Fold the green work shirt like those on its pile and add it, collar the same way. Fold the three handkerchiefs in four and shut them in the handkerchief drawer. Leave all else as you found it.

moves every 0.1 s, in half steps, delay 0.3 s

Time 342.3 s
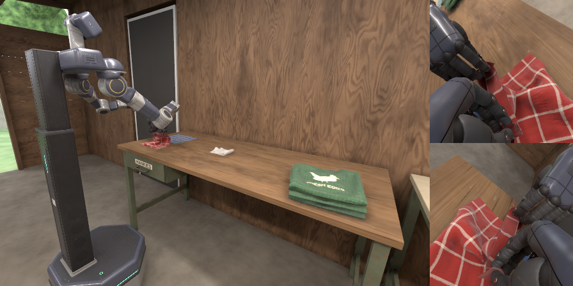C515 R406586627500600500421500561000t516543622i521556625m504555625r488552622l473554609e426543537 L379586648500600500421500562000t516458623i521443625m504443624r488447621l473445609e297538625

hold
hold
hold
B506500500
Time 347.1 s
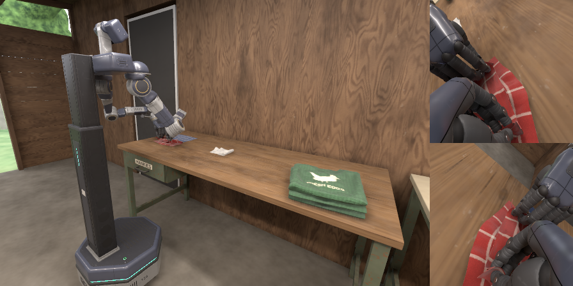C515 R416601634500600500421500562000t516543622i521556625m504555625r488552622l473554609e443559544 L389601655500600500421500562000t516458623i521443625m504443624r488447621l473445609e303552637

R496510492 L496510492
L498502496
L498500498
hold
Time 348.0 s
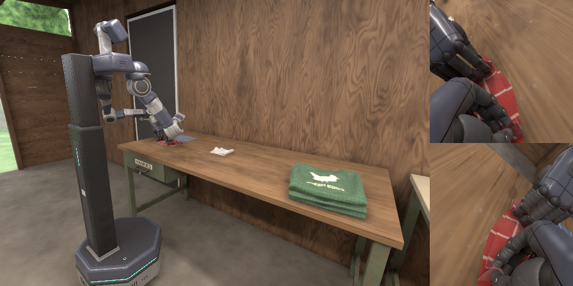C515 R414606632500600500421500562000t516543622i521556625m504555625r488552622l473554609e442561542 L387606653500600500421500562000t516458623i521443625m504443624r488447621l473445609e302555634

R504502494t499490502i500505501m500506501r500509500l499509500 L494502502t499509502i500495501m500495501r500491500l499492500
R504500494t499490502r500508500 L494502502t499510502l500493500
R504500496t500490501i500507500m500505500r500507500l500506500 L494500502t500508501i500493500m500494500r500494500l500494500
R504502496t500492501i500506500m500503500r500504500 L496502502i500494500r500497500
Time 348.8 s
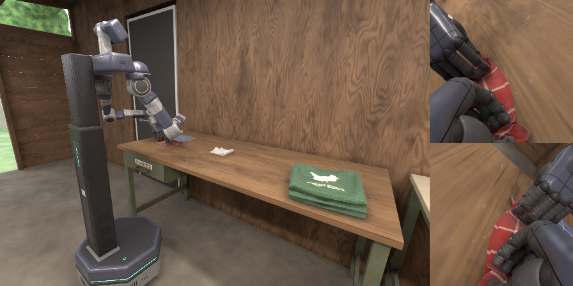C515 R415607631500600500421500562021t515529624i521566625m504564625r488565622l472567609e441561541 L385607655500600500421500562021t515470624i521435625m504435625r488435621l472433609e302555633

R504500494t500493500 L496500502t500508500i500494501m500495501r500496500l500496500
R502500494t500493500i501505500m500505500r500504500l500504500 L496500502t500508500i500493501m500494501r500496500l500496500
R502500496m500505500 L496500500m500494500
R504500496t500495500i500504500m500506500r500504500l500504500 L496502500t500503500i500494500m500493500r500496500l500496500
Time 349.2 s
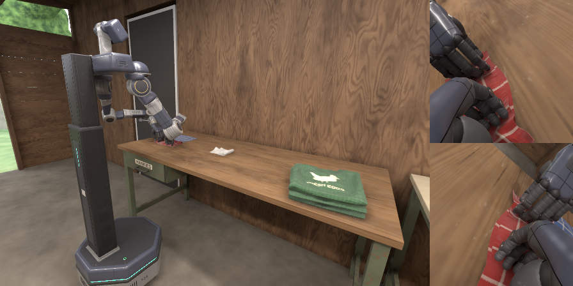C515 R416608630500600500421500562036t515520624i521574625m504569625r488570622l473572609e441562540 L385607655500600500421500562035t515478624i521427625m504430625r488430621l472429609e302555633

R504500494m500505500 L496502500t500499500i500496500
R504500494i500504500m500502500r500499500l500499500 L496502500t500500501i500495500m500494500r500496500l500496500
R504500496t501501500i500501500r500499500l500499500 L496500500
R504500496m500501500r500503500l500503500 L496500502t500503500i500495500m500495500r500496500l501496500
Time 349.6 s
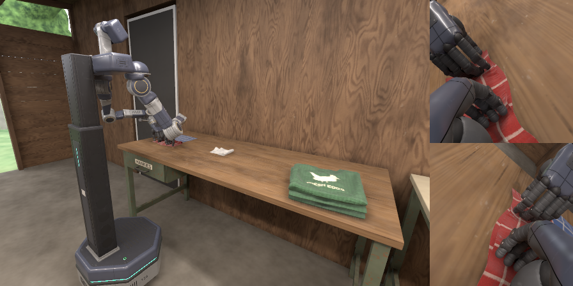C515 R417608629500600500421500562047t515514624i521578625m504575625r488574622l472576609e441562539 L384607656500600500421500562045t515483624i521422625m504424625r488426621l472424609e301555633

R504500496t500501501m500503501r500506500l500506500 L494502502m500499500
R504500494t500499501i500501501m500505501r500507500l500507500 Lt501507500i500496500m500499500r500496500l500496500
Rm500505500 L496500502i500498500
R502500496m500504500 L496500502t501506500
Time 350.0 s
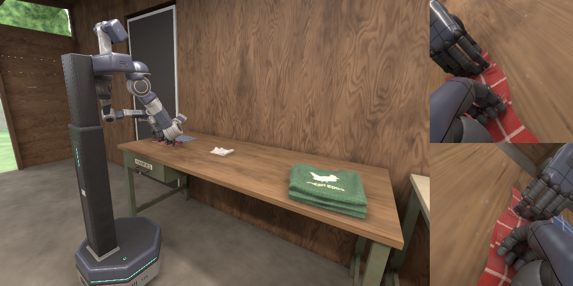C515 R418608629500600500421500562048t515515624i521579625m504577625r488576622l472578609e442562539 L383607656500600500421500562049t515482624i521418625m504419625r488422621l473420609e301555633

R502500496m500503500 Lt500505500i500500501m500500501
Rm500501500 Lt500504500i500501500
R500492498m500499500 L498492498t500499500i500499500r500503500l500502500e496492508
R500480498i500499499 L498480498t500492500i500503500m500501500l500503500
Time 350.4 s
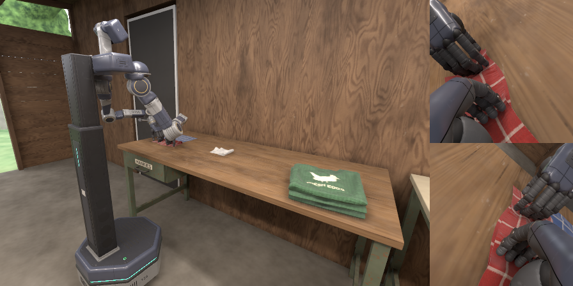C515 R419607628500600500421500562053t515514625i521581626m504582625r488580622l472582609e442562538 L383607657500600500421500562056t515488624i521416625m504418625r488419621l472417609e301555633

R500466498 L498466498t500488499i500505500m500502499r500503500
R500456498 L500456498t500499500i500501500
R498444498 L500444498t500504500i500501500m500501500r500497500l500497500
R498440498 L500440496m500499500
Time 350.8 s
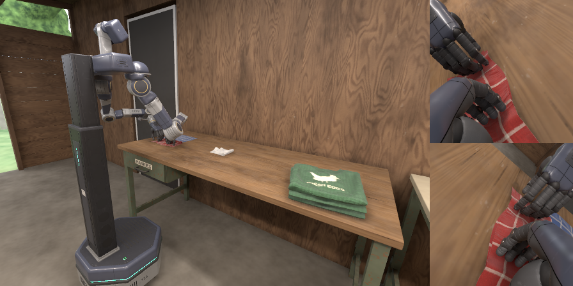C515 R419602628500600500421500562052t515514625i521580625m504581625r488580622l472582609e442562539 L382602657500600500421500562046t515481624i521420625m504420625r488422621l472420609e300553635

R500460498 L500460498m500499500
R500486498 L500486498
hold
hold
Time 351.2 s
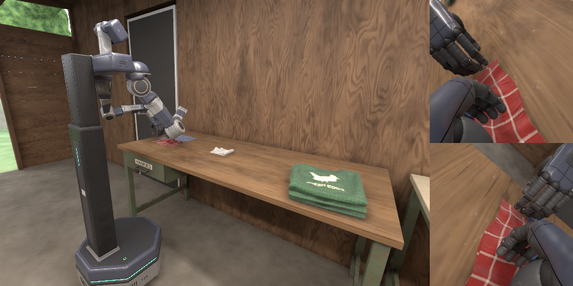C515 R419593628500600500421500562052t515514625i521580625m504581625r488580622l472582609e445559540 L382593657500600500421500562052t515486624i521420625m504420625r488419621l472417609e299550637

R502500500500514500500
R504502502500528500500m500499500
R506502502500532500500
R506502502500530500500e493510484
R504502502500530500500
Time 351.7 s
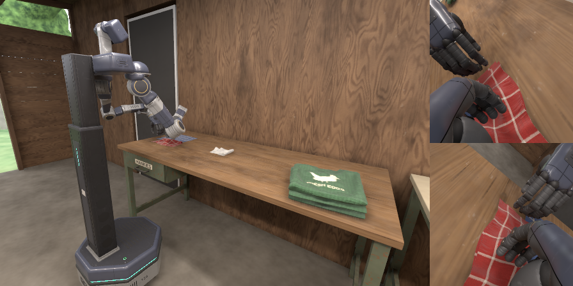C515 R419593629500600500428500570052t515514625i521580625m504580625r488580622l472582609e444561539 L382593657500600500421500562052t515486624i521420625m504419625r488419621l472417609e299550637

R504502502502532500500t500502500r500499500
R504502502502532500500t500501500i500499501
R506502502500532500500
R506502502500530498500i500499500
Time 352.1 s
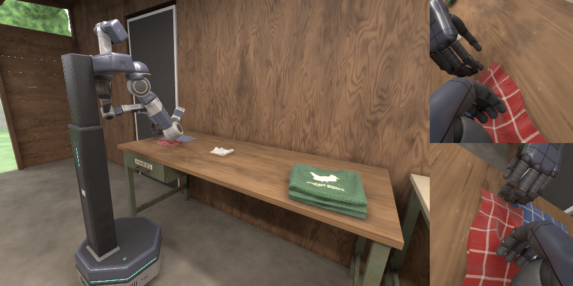C515 R420594630500600500447500585051t515514625i521580625m504580625r488580622l472582609e441564535 L382593657500600500421500562052t515486624i521420625m504419625r488419621l472417609e299551637

R504502504500530498500t500501500l500499500
R504502504500532500500t500500499m500499500
R504502502500532500500
R504500502500530500500
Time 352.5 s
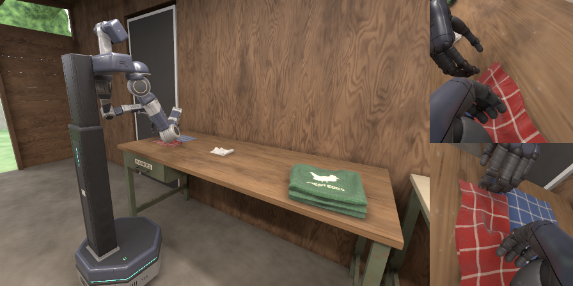C515 R422594631500600500465500594050t515514625i521579625m504580625r488580622l472582609e437566533 L382593657500600500421500562052t515486624i521420625m504419625r488419621l472417609e299550637

R506502502500530500500t500501500r500499500
R506502502500530500500i500499500
R504502502502532500500
R504502502502532498500
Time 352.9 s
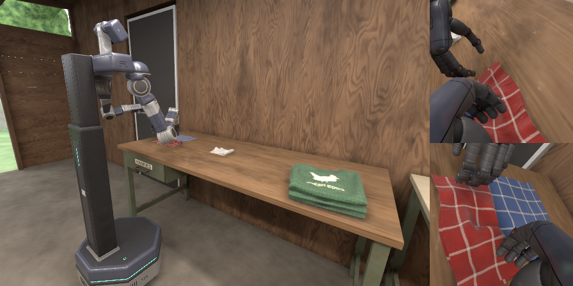C515 R423595632500600500489500599049t515515624i521579625m504579625r488580622l472582609e433568533 L382593657500600500421500562052t515486624i521420625m504419625r488419621l472417609e299550637

R504502502500530498500t500501500l500499500
R506502502500530500500t499500500m500499500
R506502502500532500500m499500500
R504502504500532500500m500499500e501496514
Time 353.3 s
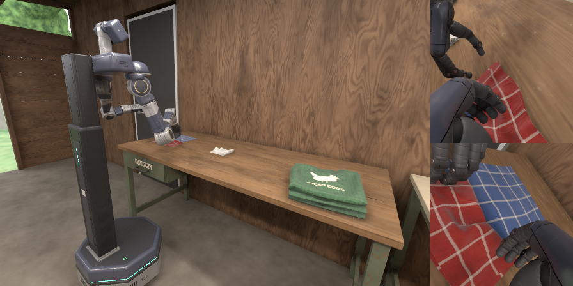C515 R424595633500600501513499599048t515516624i521578625m504579625r488579622l472581609e429569533 L382593657500600500421500562052t515486624i521420625m504419625r488419621l472417609e299550637

R506502504500532500500
R506502502500530500500
R504502502500530500500r500499500l500499500
R506502502500532500500i500499500
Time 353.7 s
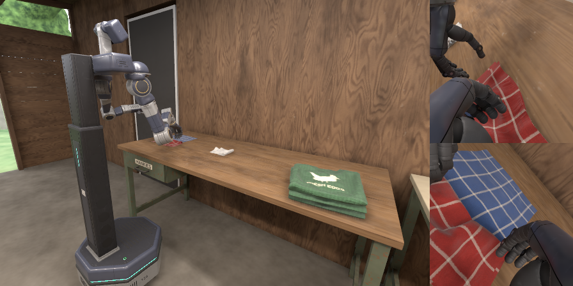C515 R425596634500600500537500593047t515516624i521578625m504578625r488579622l472581609e429569536 L382593657500600500421500562052t515486624i521420625m504419625r488419621l472417609e299550637

R504500502500530500500
R502500500500518500500
R502500498 L500498498
hold
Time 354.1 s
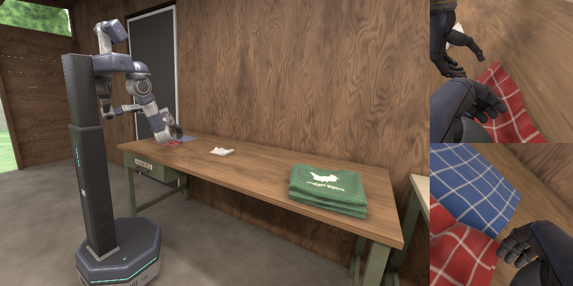C515 R426597635500600500560500580047t515516624i521578625m504578625r488578622l472580609e428568540 L382593657500600500421500562052t515486624i521420625m504419625r488419621l472417609e299550637

hold
R498514500500496500500
R498528502500492500500
R500534502500490500500
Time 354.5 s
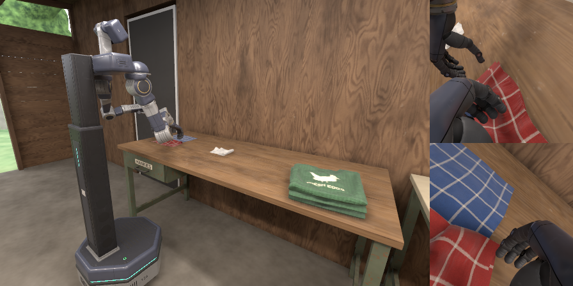C515 R427597635500600500562500579047t515516624i521577625m504578625r488578622l472580609e428568540 L382593657500600500421500562052t515486624i521420625m504419625r488419621l472417609e299550637

R500532502500492500500
R500528500502496500500
R500520498502498500500
R500516496
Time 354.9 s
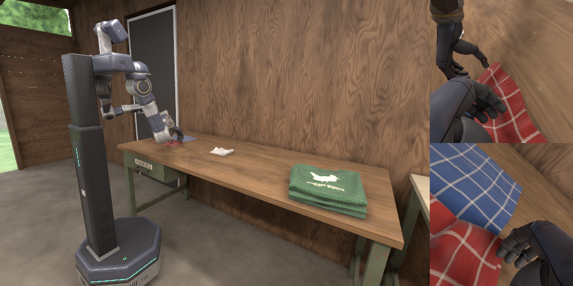C515 R426604636500600500557500582047t515516624i521577625m504578625r488578622l472580609e427569539 L382593657500600500421500562052t515486624i521420625m504419625r488419621l472417609e299550637

R500512496
R500506498
hold
Rt501501500
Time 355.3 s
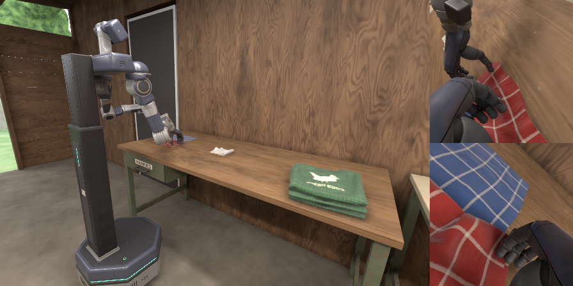C515 R426607636500600501556499583047t515516624i521577625m504578625r488578622l472580609e426570537 L382593657500600500421500562052t515486624i521420625m504419625r488419621l472417609e299550637

hold
Rt501500500r500497500l500498500
Rt501505500i500498500m500499500r500494500l500495500
Rt501506500
Ri500498500
Rt500505500i500497500m500498500r500498500l500498500
